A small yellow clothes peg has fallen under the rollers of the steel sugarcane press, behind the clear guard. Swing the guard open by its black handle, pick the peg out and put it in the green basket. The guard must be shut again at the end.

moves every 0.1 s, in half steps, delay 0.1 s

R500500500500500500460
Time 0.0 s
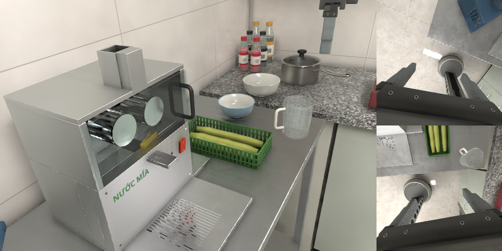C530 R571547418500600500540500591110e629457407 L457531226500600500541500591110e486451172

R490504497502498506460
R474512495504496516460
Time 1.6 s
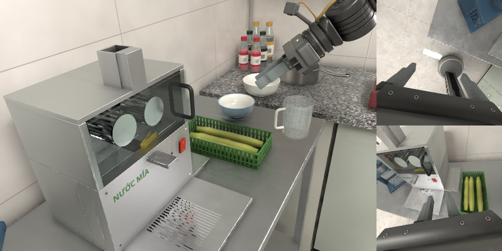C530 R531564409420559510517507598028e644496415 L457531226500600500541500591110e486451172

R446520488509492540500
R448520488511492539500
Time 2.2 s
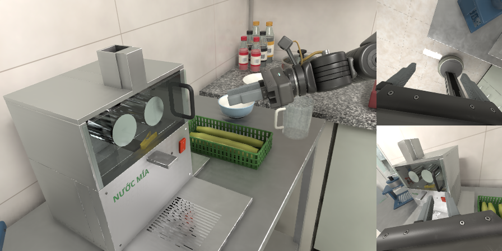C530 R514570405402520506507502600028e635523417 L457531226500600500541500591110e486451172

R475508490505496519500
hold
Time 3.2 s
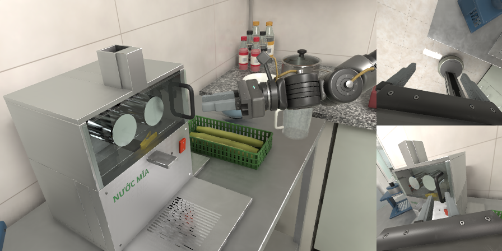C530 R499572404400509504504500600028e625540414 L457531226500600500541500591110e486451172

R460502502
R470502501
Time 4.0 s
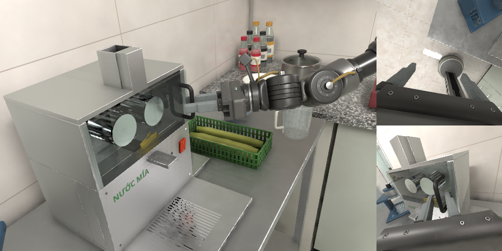C530 R491572405400509504504500600026e618545413 L457531226500600500541500591110e486451172

hold
hold
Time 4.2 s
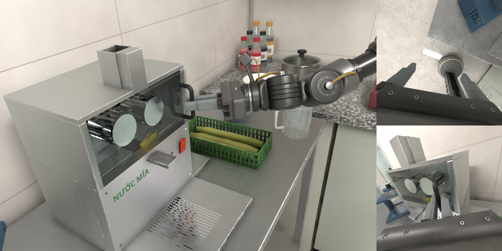C530 R490572405400509504504500600010e618545413 L457531226500600500541500591110e486451172

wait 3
R527500475501504502505
R553500448501510502500
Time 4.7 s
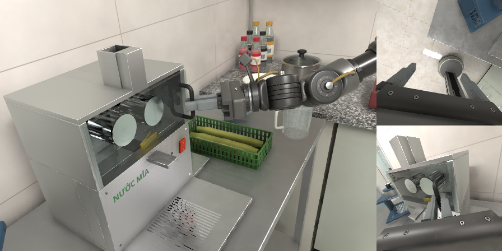C530 R490572405400509504504500600009e618545413 L457531226500600500541500591110e486451172

R566500426501512502500
R564500416501512504500
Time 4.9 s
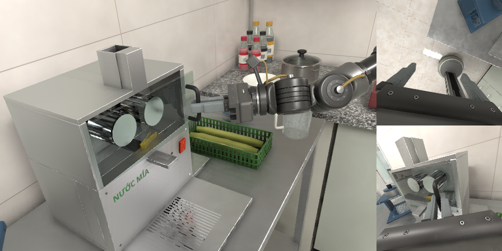C530 R496572400401508508508500600009e622546412 L456531226500600500541500591110e486451172

R557500408501512504500
R547500405501512502500e511572451
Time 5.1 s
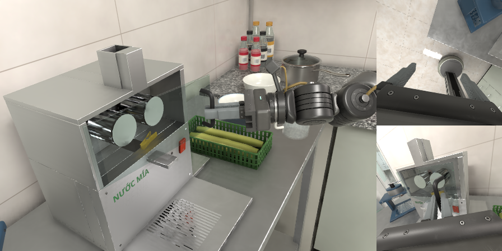C530 R503572391401507514514500599009e626550410 L457531226500600500541500591110e486451172

R539500401501512502500e503594430
R533500395503512503500e500614404
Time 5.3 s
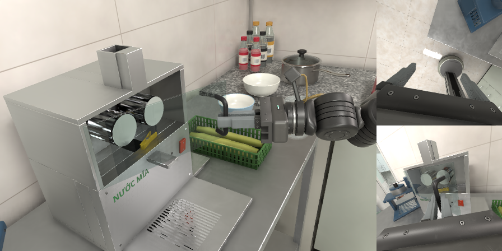C530 R509572382402506519519501598010e627558405 L457531226500600500541500591110e486451172

R523500393503514503500e493624374
R514500392501514502500e487622349
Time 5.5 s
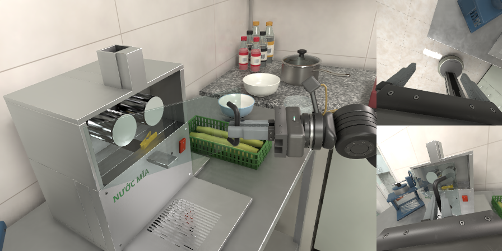C530 R513572371403504523523500597010e628569395 L457531226500600500541500591110e486451172

R506500393501514502500e483608333
R498500394503514501500e478590324
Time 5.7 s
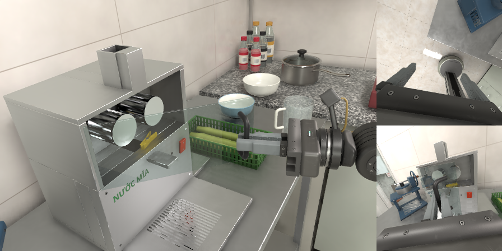C530 R516572360404503529529501596010e627582379 L457531226500600500541500591110e486450172

R488500395503514501500e471568323
R479500395503514501500e465546329
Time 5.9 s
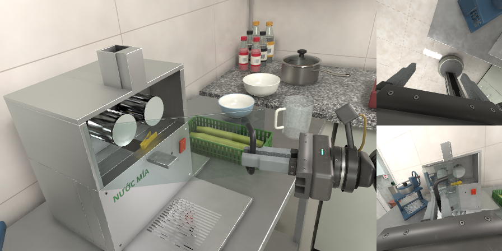C530 R516572349406502534534501594010e626592361 L457531226500600500541500591110e486451172

R474500403503514501500e462526350
R473500418503512501512e464512383
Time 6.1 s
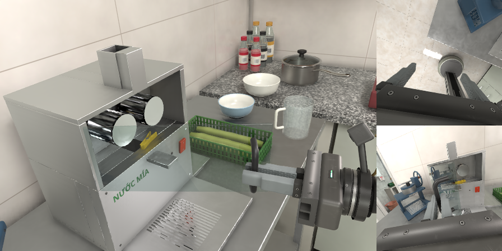C530 R514572338408501539539501592010e622598342 L457531226500600500541500591110e486451172

R483500449e478506431
R494500483
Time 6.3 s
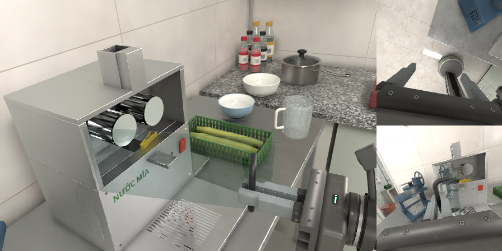C530 R511572329410500544544500590014e618599329 L457531226500600500541500591110e486450172

hold
hold
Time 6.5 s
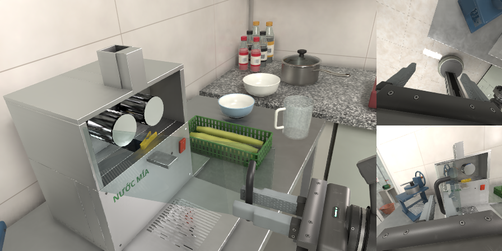C530 R510572326410500544544500590022e618599326 L457531225500600500541500591110e486451172

hold
hold
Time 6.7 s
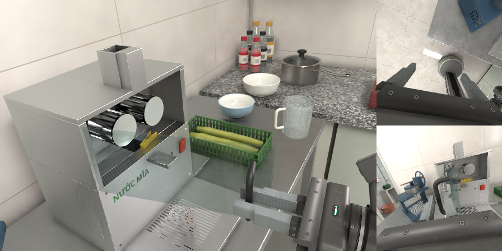C530 R511572327410500544544500590022e618599326 L457531226500600500541500591110e486451172

hold
R522500490
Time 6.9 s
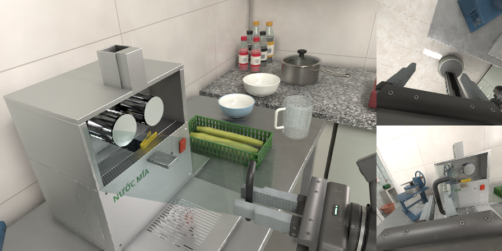C530 R511572327410500544544500590022e618599326 L457531226500600500541500591110e486451172

R546500480
R565500484
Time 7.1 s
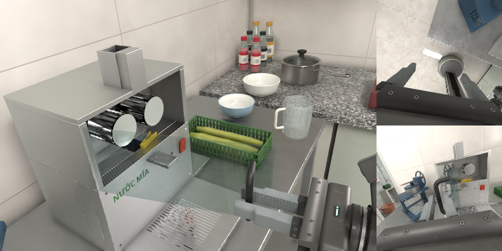C530 R512572326410500544544500590022e619599325 L456531226500600500541500591110e486451172

R568500498
R556500530
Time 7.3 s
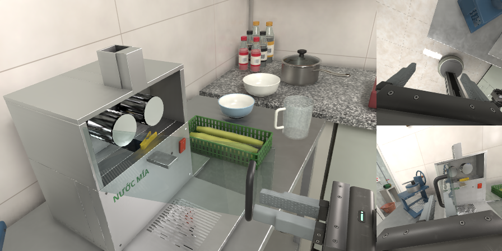C530 R519572324410500544544500590022e626598324 L457531226500600500541500591110e486451172

R539500562499500498500
R510502588495502493500e521492560
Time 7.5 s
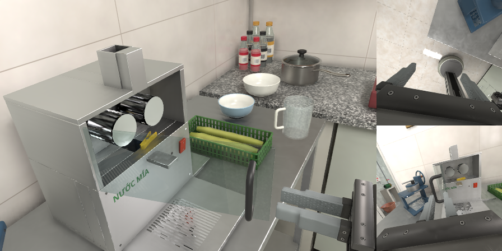C530 R525572326410500544544500590022e633596327 L457531226500600500541500591110e486451172

R486504597494502490500e505496536
R472502590494502490500e510498488
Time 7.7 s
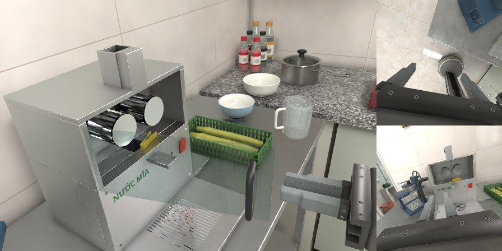C530 R527572335410503544544500590022e635595334 L457531226500600500541500591110e486451172

R469502582496502489500e504502466
R466506579495502487540e474508499
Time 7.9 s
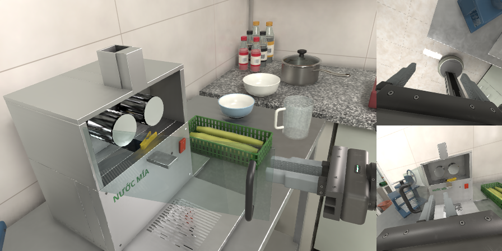C530 R524572345411507544545500589022e636595335 L457531226500600500541500591110e486451172

R454508586492500484540
R437510588490498480540
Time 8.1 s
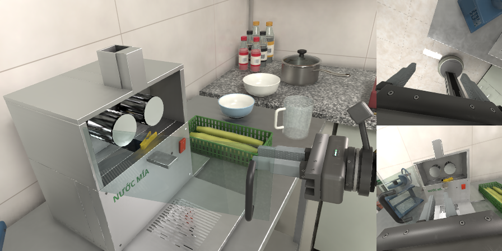C530 R520572354411512545545500589022e634596334 L457531225500600500541500591110e486451172

R424514582489494476540
R420514571488494475540
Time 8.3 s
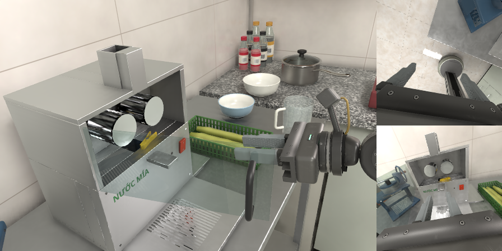C530 R514573363412519544545500590040e625597343 L457531225500600500541500591110e486451172

R429510555489494476500
R437506543490494478500
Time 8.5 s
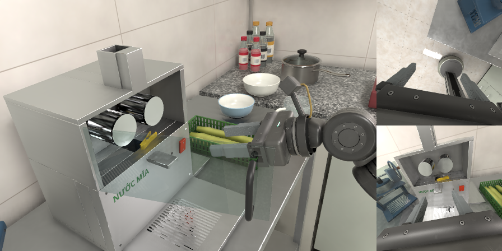C530 R505575371413529541542499591062e614596355 L457531226500600500541500591110e486451172

R446506538491494482500e465426648
R458508531494496485500e485420634
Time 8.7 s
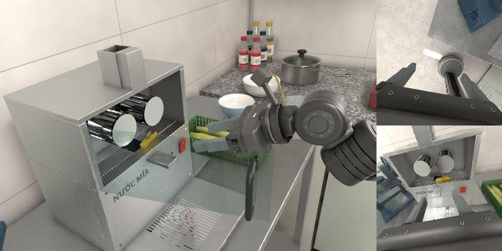C530 R498576375415537538540499592062e607591368 L457531226500600500541500591110e486451172

R468508523496496489500e488418614
R470506516495494491500e481420595
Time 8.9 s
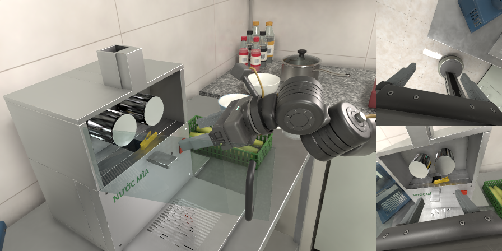C530 R493576379417542536539499592080e604583382 L457531226500600500541500591110e486451172

R472508515494494490500e471430575
R474512516493496488500e459446550
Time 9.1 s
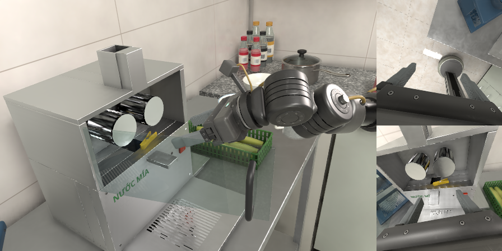C530 R489576382418545535538499592080e602575393 L457531226500600500541500591110e486451172

R465514522492494486500e442462527
R453516529492492484500e429472510
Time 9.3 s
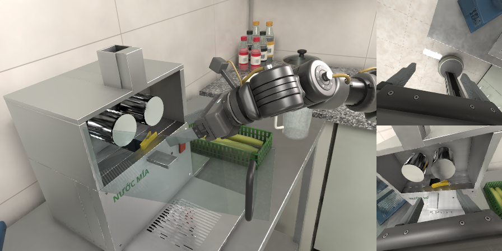C530 R486577384419549533538499593080e598569398 L457531226500600500541500591110e486451172

R462512525492494486500
R483508511
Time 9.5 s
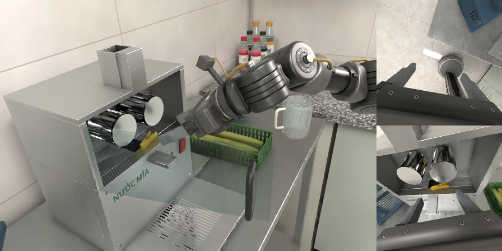C530 R481578388421554530536500593080e591566399 L457531226500600500541500591110e486451172

hold
R503500497
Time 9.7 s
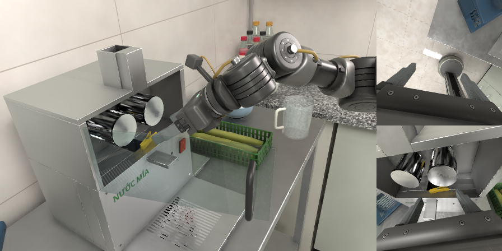C530 R479579389423557528535500594080e587564400 L456531226500600500541500591110e486450172

hold
hold
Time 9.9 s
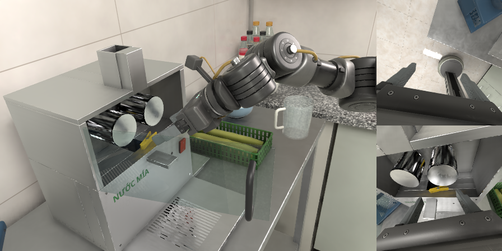C530 R479579389423557528534500594080e587564399 L457531226500600500541500591110e486451172

hold
hold
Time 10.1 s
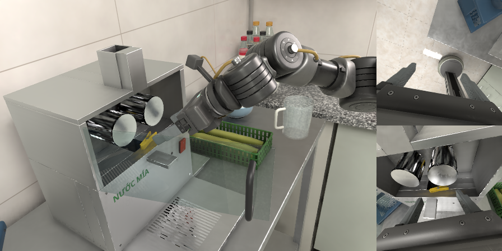C530 R479579389423557528534500594080e587564399 L457531226500600500541500591110e486450172

R499500498
hold
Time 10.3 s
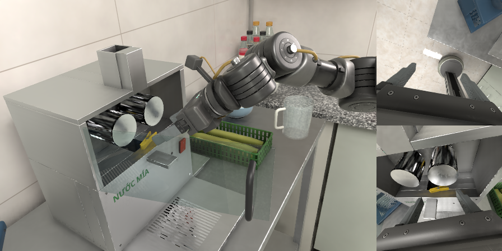C530 R479579389423557528534500594080e587564399 L457531226500600500541500591110e486451172

R500500500
hold
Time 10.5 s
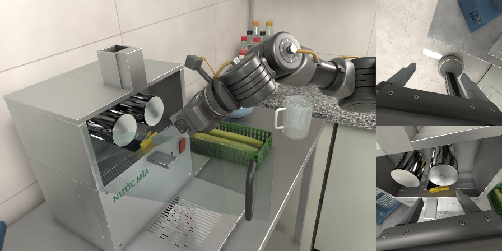C530 R479579389423557528534500594080e587565399 L457531226500600500541500591110e486451172

hold
R496508500503500507500e525522488
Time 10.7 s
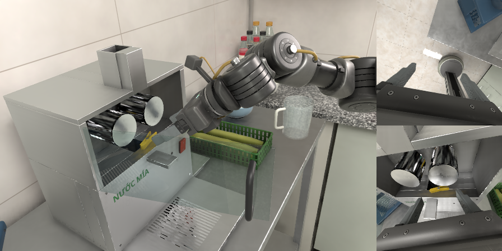C530 R479579389423557528534500594080e587565399 L457531226500600500541500591110e486451172

R489514500506500517500e549534481
R486520503509500524500e551538476
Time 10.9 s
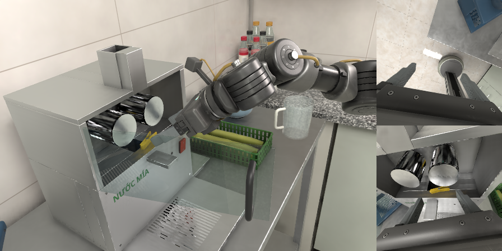C530 R478580389421554528534500594080e589566399 L457531226500600500541500591110e486451172

R483516511511500528500e536534476
R474516516510502526500e513530473
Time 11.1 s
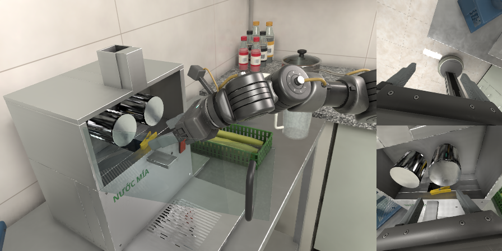C530 R476582389416546530534500594080e594570396 L457531226500600500541500591110e486451172

R464512518509502524500
R461510517509502518500
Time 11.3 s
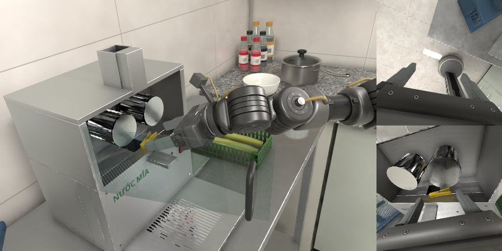C530 R473584391413537532534501594080e595573394 L457531226500600500541500591110e486451172

R466508513507500512500
R476504509
